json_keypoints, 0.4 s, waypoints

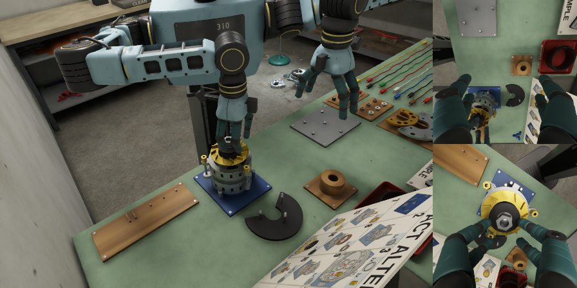R 394 19 170, 0 0 -100, -87 49 0, 42, tips 19 -29 131, 19 29 131, -19 28 131, -19 -28 131. L 379 238 240, 0 0 -100, 87 49 0, 109, tips 19 63 132, 19 -62 132, -19 -63 131, -19 62 131. Base. Camera 917 -51 611, -76 3 -65, 11 99 -9
{"right": {"points": [393.2, 19.1, 289.6, 420.4, 3.6, 169.7, 366.6, 34.2, 169.5], "thumb": [18.9, -29.2, 131.1], "index": [18.6, 28.9, 130.6], "middle": [-18.6, 27.5, 130.5], "ring": [-18.6, -27.8, 130.7]}, "left": {"points": [378.9, 237.9, 360.2, 435.0, 269.8, 240.2, 322.4, 206.8, 240.2], "thumb": [18.6, 62.8, 131.6], "index": [18.6, -62.4, 131.6], "middle": [-18.6, -62.6, 131.4], "ring": [-18.6, 62.3, 131.4]}, "base": [0.0, 0.0, 0.000]}

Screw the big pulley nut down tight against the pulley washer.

{"right": {"points": [373.9, 18.2, 289.3, 400.5, 35.5, 169.3, 347.4, 0.7, 169.3], "thumb": [18.9, -29.1, 131.1], "index": [18.6, 29.1, 130.6], "middle": [-18.6, 28.1, 130.4], "ring": [-18.6, -28.7, 130.2]}, "left": {"points": [378.2, 237.8, 359.9, 434.6, 269.2, 240.1, 322.0, 207.3, 239.8], "index": [18.6, -62.7, 131.7], "middle": [-18.6, -63.2, 131.4], "ring": [-18.6, 62.9, 131.5]}, "base": [0.2, 0.0, 0.000]}
